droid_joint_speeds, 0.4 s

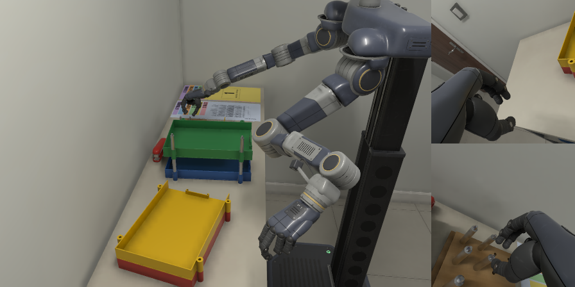R joints 49 60 -95 61 23 -35 57, 662 -330 109, 20 -5 -98, 96 -20 21, 24, tips 15 28 124, 24 66 125, 7 67 126, -10 40 66, -21 39 59. L joints 19 51 84 101 -6 -90 -74, 304 599 222, 14 10 -99, -81 -57 -17, 28, tips 15 -25 124, 24 -68 125, 6 -69 125, -10 -40 66, -22 -39 60. Torso joints 753. Base. Camera 383 1202 868, 9 -85 -52, -99 -10 0

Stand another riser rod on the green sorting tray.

[-0.08, -0.19, 0.05, -0.26, -0.20, 0.21, 0.06, 0.86, 0.000, 0.012, 0.000, 0.000, -0.011, 0.000, 0.000, -0.016, -0.001, 0.000, 0.000, 0.000, 0.000, 0.000, 0.000, 0.00, 0.00, 0.00, 0.00, 0.00, 0.00, 0.00, 0.71, 0.000, 0.000, 0.000, 0.000, 0.000, 0.000, 0.000, 0.000, 0.000, 0.000, 0.000, 0.000, 0.000, 0.000, 0.000, 0.000, 0.000, 0.000, 0.000]
